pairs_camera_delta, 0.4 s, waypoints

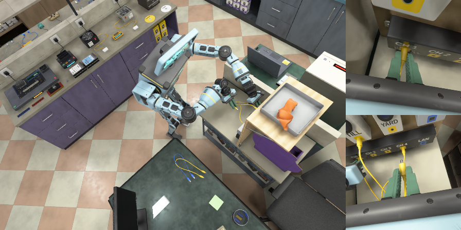R 445 -62 1527, 55 74 39, -73 65 -20, 12. L 671 -59 1636, 56 73 38, -72 66 -21, 11. Base. Camera 1677, -14 -45 -88

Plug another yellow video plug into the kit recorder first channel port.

R: position x=-1 y=+0 z=+0 grip=-11 | L: position x=-1 y=+0 z=+0 grip=+23 | base forward=+0 left=+0 turn_left=+0.0
